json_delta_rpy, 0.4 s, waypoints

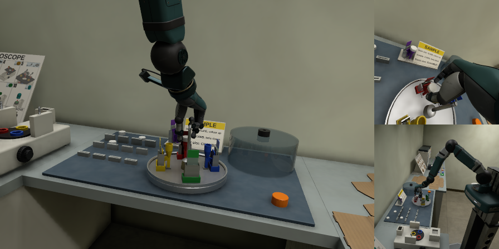R 492 -357 100, 10 8 -99, 63 -78 0, 20, tips 15 22 125, 15 71 126, 6 44 70. Base. Camera -186 -270 313, 96 -12 -26, -10 -99 7

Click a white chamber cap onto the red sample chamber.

{"arm": {"position": {"x": 0.0, "y": 0.0, "z": 2.0}, "rotation": {"roll": 0.1, "pitch": 0.3, "yaw": -0.5}, "grip": 0.20, "thumb": {"thumb_x": -0.1, "thumb_y": 2.1, "thumb_z": -0.5}, "index": {"index_x": -0.1, "index_y": -2.1, "index_z": -0.5}, "middle": {"middle_x": 0.0, "middle_y": -0.1, "middle_z": 3.0}}, "base": {"forward": -0.1, "left": 0.0, "turn_left": 0.0}}
